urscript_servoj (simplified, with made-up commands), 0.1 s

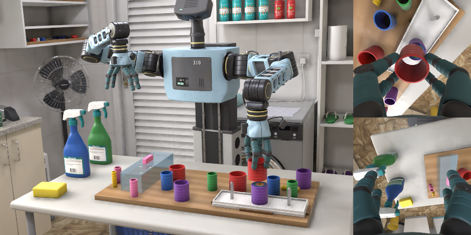R joints 113 52 -83 118 115 -105 -20, 373 -170 1168, 0 0 -100, 0 100 0, 112, tips 19 -66 131, 19 66 131, -19 66 131, -19 -66 131. L joints 101 56 -113 58 -77 83 39, 546 475 987, -1 -1 -100, 78 63 -2, 40, tips 19 28 130, 19 -29 131, -19 -29 131, -19 28 131. Torso joints 734. Base. Camera 1774 978 1414, -82 -53 -21, -53 85 -4
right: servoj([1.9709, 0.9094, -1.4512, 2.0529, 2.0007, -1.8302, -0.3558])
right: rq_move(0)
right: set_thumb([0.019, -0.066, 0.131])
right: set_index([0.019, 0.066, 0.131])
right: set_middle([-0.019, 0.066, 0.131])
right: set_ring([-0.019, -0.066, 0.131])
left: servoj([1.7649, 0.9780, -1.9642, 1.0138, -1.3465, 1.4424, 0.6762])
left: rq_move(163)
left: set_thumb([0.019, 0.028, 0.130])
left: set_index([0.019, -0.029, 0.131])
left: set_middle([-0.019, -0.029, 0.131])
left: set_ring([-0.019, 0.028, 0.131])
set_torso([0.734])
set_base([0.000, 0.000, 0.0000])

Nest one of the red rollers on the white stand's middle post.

right: servoj([1.9710, 0.9100, -1.4511, 2.0533, 2.0018, -1.8306, -0.3556])
left: servoj([1.7423, 0.9637, -1.9645, 0.9645, -1.3506, 1.4181, 0.6648])
left: rq_move(197)
left: set_thumb([0.018, 0.017, 0.128])
left: set_index([0.019, -0.012, 0.126])
left: set_middle([-0.019, -0.013, 0.126])
left: set_ring([-0.019, 0.012, 0.127])
set_base([0.000, 0.000, -0.0002])
